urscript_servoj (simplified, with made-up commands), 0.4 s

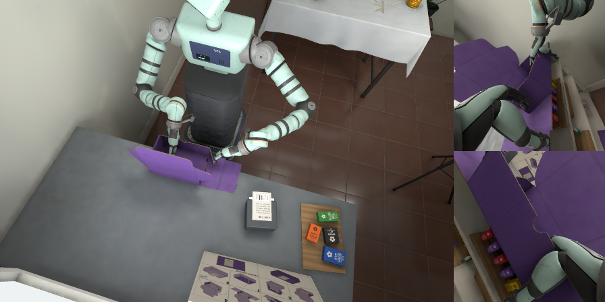R joints 51 22 -39 111 44 -116 79, 540 -50 807, 16 -13 -98, 97 22 13, 81, tips 12 -10 103, 18 89 104, 4 90 105. L joints 42 64 -29 108 101 -54 -8, 532 185 831, 14 -23 -96, -51 81 -27, 57, tips 13 -4 104, 18 -74 105, 4 -73 105. Torso joints 159. Base. Camera 991 272 1863, -44 -7 -90, -27 96 6
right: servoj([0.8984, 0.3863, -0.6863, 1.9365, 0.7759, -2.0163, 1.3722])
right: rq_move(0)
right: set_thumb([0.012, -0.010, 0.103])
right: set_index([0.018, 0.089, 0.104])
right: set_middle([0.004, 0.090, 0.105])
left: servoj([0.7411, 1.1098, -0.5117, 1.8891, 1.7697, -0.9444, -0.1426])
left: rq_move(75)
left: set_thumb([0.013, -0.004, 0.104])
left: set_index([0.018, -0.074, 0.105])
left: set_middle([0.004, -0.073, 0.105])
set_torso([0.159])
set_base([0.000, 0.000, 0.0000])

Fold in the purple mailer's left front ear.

right: servoj([0.8992, 0.3797, -0.6804, 1.9125, 0.8070, -2.0227, 1.3652])
right: rq_move(29)
right: set_index([0.018, 0.090, 0.103])
right: set_middle([0.006, 0.082, 0.108])
left: servoj([0.9471, 0.9179, -0.6149, 1.6947, 1.9757, -1.1381, -0.3609])
left: rq_move(73)
left: set_middle([0.003, -0.074, 0.105])
set_base([0.000, 0.000, 0.0002])
